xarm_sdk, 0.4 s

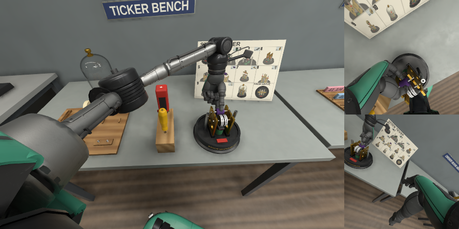R 417 -360 1098, 0 -1 -100, 94 35 0, 96, tips 15 -12 123, 21 106 124, 4 106 125, -13 107 122, -28 104 102. L 542 28 930, -69 -34 -64, -58 -27 77, 9, tips 17 -30 124, 16 -63 125, 7 -45 63, -10 -43 56, -22 -42 51. Base. Head 24 38. Camera 139 35 1283, 62 32 -71, 40 -92 -6
right.set_servo_cartesian([417.1, -359.9, 1097.6, -179.9, 0.3, 110.3])
right.set_gripper_position(850)
right.move_thumb(15.0, -12.0, 123.1)
right.move_index(21.1, 105.7, 124.2)
right.move_middle(4.0, 106.2, 125.3)
right.move_ring(-12.5, 106.7, 121.6)
right.move_little(-28.1, 104.4, 102.2)
left.set_servo_cartesian([541.8, 28.3, 930.4, 129.7, -0.7, -63.9])
left.set_gripper_position(77)
left.move_thumb(16.5, -30.1, 124.3)
left.move_index(16.4, -62.8, 124.9)
left.move_middle(6.8, -44.8, 62.9)
left.move_ring(-9.9, -43.3, 55.7)
left.move_little(-21.7, -41.8, 51.2)
base.move(0.0, 0.0, 0.0)
head.move(23.7, 38.3)

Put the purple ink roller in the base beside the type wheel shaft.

right.set_servo_cartesian([417.0, -359.9, 1097.6, -179.9, 0.3, 110.3])
right.move_thumb(14.9, -11.9, 123.1)
right.move_index(21.1, 105.6, 124.3)
right.move_middle(3.9, 106.2, 125.3)
right.move_ring(-12.6, 106.7, 121.6)
left.set_servo_cartesian([542.1, 28.3, 921.2, 129.7, 0.5, -64.0])
left.set_gripper_position(0)
left.move_thumb(18.3, -48.2, 118.7)
left.move_index(17.4, -46.8, 119.9)
left.move_middle(6.8, -44.8, 62.8)
left.move_ring(-10.1, -43.6, 55.5)
left.move_little(-21.1, -40.9, 52.0)
base.move(0.1, -0.2, 0.0)
